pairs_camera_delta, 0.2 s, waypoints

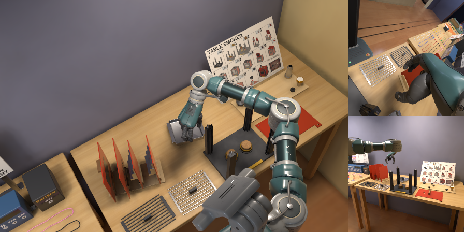R 80 63 1413, 10 59 80, -54 71 -46, 60, tips 15 9 125, 23 84 126, 6 84 125, -10 41 65, -21 39 59. Base. Camera 1477, -9 -58 -81

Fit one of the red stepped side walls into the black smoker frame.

position x=-104 y=+24 z=-3 rotation rx=+1.8 ry=+8.9 rz=+13.7 thumb thumb_x=-1 thumb_y=+0 thumb_z=+0 index index_x=+1 index_y=+0 index_z=+0 middle middle_x=+0 middle_y=+0 middle_z=+0 ring ring_x=+0 ring_y=+0 ring_z=+0 little little_x=+0 little_y=+0 little_z=-1 | base forward=+0 left=+0 turn_left=+0.0
